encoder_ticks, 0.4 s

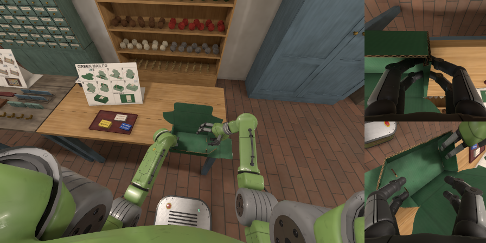R joints 4 -34 86 43 70 -109 -35, 479 -80 132, 12 56 -82, 35 75 57, 78, tips 19 -47 147, 18 48 147, -18 49 147, -18 -46 147. L joints -15 -36 53 79 19 -86 -52, 471 122 43, 42 0 -91, 4 100 1, 3, tips 19 10 143, 18 -9 142, -18 -8 142, -18 11 143. Torso joints 752. Base. Camera 102 8 807, 56 7 -82, 12 -99 0
2091,1659,3030,2543,2842,809,1655,78,19,-47,147,18,48,147,-18,49,147,-18,-46,147,1880,1641,2656,2946,2263,1066,1458,3,19,10,143,18,-9,142,-18,-8,142,-18,11,143,752,0,0,2048

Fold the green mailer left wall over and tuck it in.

2004,1663,2982,2611,2773,894,1527,59,19,-39,147,18,39,147,-18,39,147,-18,-39,147,1881,1642,2653,2947,2261,1073,1455,0,19,-6,135,18,12,131,-18,17,127,-18,-19,124,751,0,0,2048
